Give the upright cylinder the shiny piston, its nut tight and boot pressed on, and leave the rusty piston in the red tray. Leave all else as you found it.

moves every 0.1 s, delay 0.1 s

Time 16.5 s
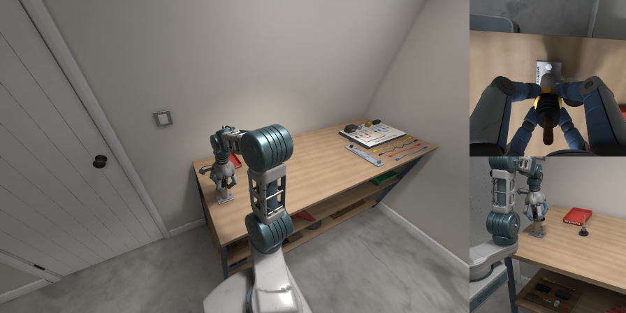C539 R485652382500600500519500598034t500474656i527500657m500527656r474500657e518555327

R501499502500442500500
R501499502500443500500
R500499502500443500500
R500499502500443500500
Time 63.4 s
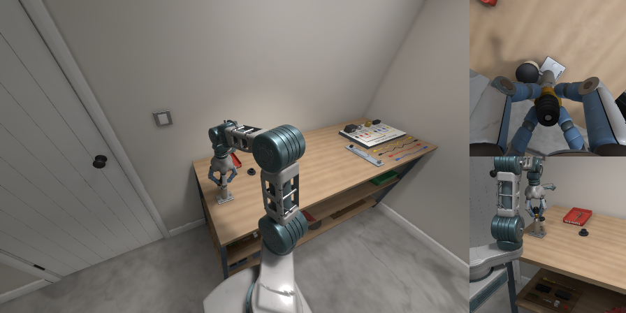C539 R484645382500600500521500402033t500474656i526500657m500527657r474500657e525556328

hold
hold
R500503500
R500507500t500525487i458501472m501458471r542501471
R500510499
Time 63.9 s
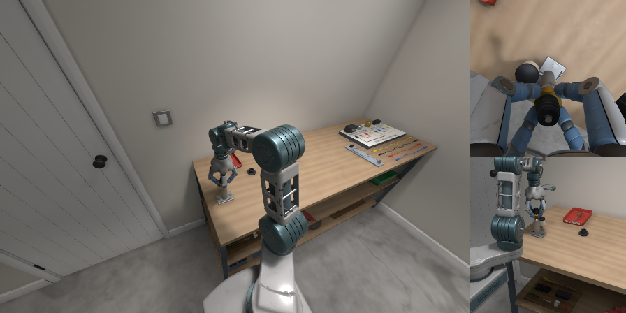C539 R484646382500600500521500402033t500474656i526500657m500527657r474500657e525556328

R501510499
R501508500
R500506500500502500500
R500504500500513500500
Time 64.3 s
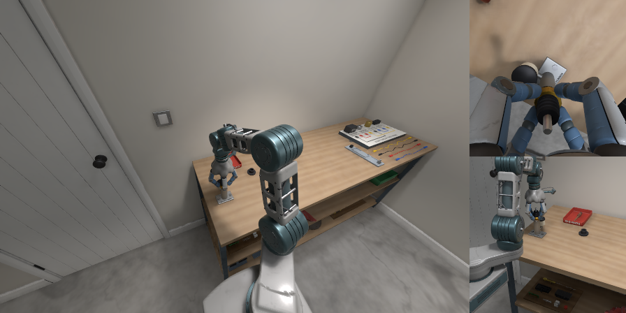C539 R484650382500600500521500402034t500474656i526500657m500527657r474500657e524556329

R500502500500528500500
R500502500500542500500e500501500
R500502499500552500500
R500502499500557500500
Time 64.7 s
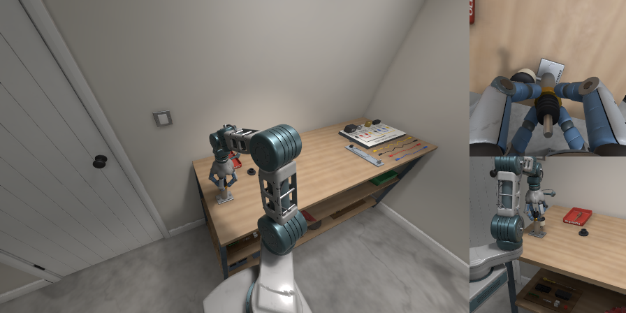C539 R484650382500600500485500401033t500474656i526500657m500527657r474500657e524556329

R500502499500558500500
R500502499500558500500
R500502499499558500500
R499502500499558500500
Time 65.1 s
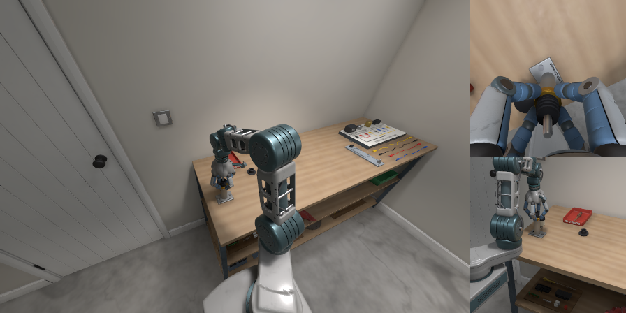C539 R484650382500600501417500444033t500474656i526500657m500526657r474500657e523556328

R499502500499557500500
R499502499500557500500
R499502499500558500500
R499502500500558500500
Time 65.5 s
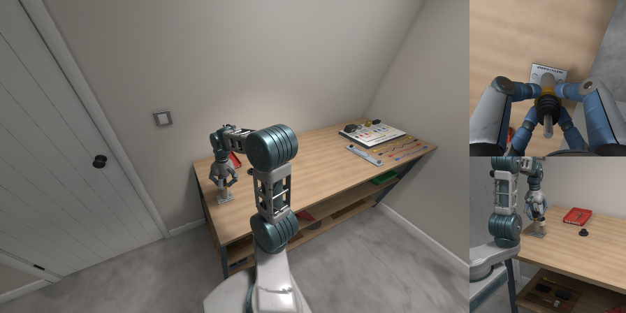C539 R484650382500600500403500523033t500474656i526500657m500526657r474500657e520555327

R499502500499558500500
R499501500499558500500
R499501500500557500500
R499502500500557500500t500524487i458501472m501458470r542501470
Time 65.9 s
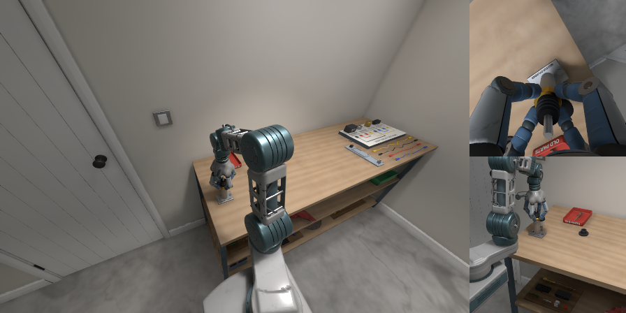C539 R484650382500600500452500588033t500474656i526500657m500526657r474500657e517555326

R499502500500558500500e495499499
R499501500500558500500
R499501500500557500500
R499501500500557500500
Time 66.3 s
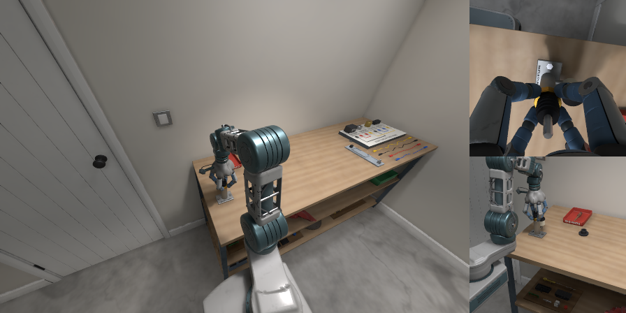C539 R484651382500600500532500595034t500474656i526500657m500526657r474500657e515554325

R500501500500557500500
R500501500500558500500
R500501500500558500500
R500501500500557500500
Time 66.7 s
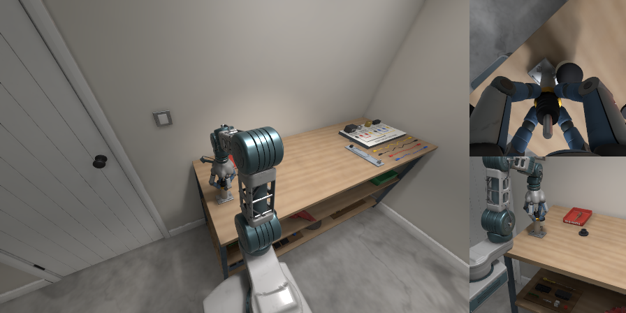C539 R484651382500600500592500540033t500474656i526500657m500526657r474500657e511554323

R500501500500556500500
R500501500500548500500
R500501500500538500500t500519492i467501482m501467480r534501480
R500501500500522500500t500506498i488500496m500488495r512500495
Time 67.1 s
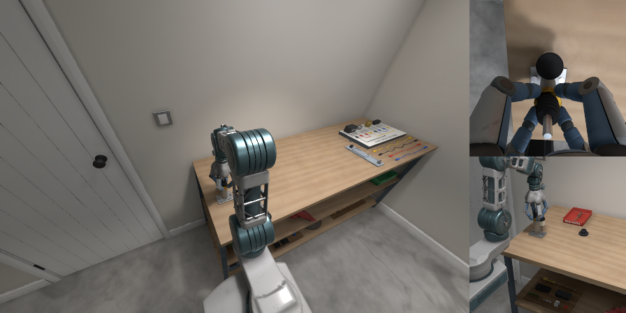C539 R484651382500600500593500464033t500474656i526500657m500526657r474500657e507554321

R500500500t500499500i501500500m500501500r499500500
Rt500497500i503500500m500503500r497500500
Rt500496500i505500500m500504500r496500500
hold
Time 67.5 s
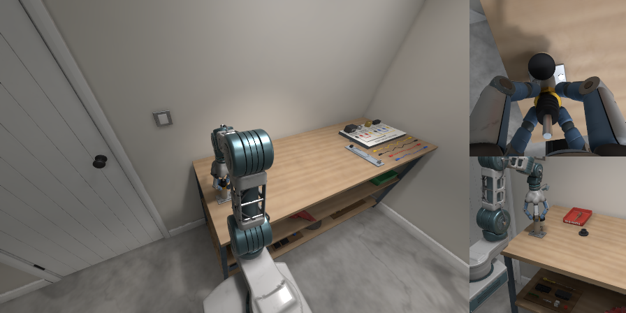C539 R484650382500600500585500447038t500471657i529500658m500529658r471500658e506554321

Ri503500500m500503500r496500500
R500499500500498500500t500499500i502500500m500503500
R500499500500486500500t500498501
R500500500500472500500
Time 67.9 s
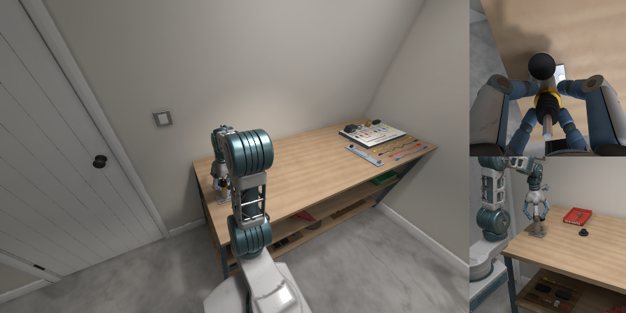C539 R484651382500600500585500448045t500469657i533500658m500532658r467500658e506554321

R500501500500457500500
R500500500500448500500t500499500
R500500500500444500500e512500505
R500500500500443500500
